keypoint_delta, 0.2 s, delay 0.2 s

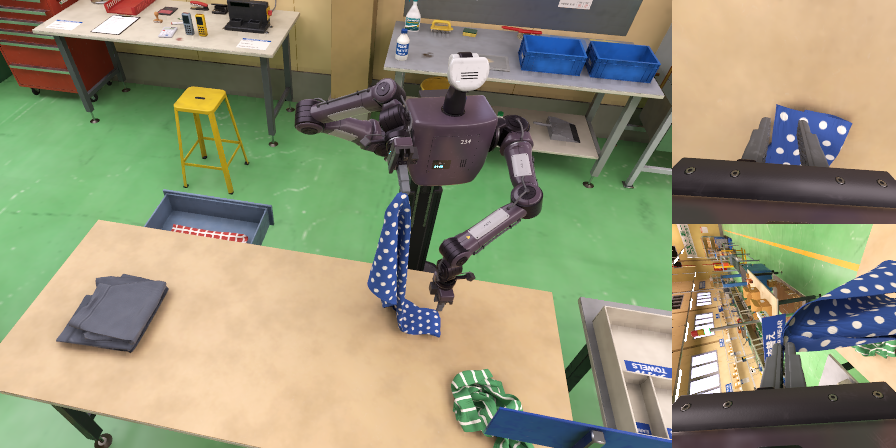R 184 764 865, 9 40 -91, -4 91 40, 2. L 381 1357 923, 0 100 0, 5 0 -100, 30. Base. Camera 2217, 1 72 70, 100 -1 0

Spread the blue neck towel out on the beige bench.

R501500500500495498500504502 L500500500499500499499501499 B500500500
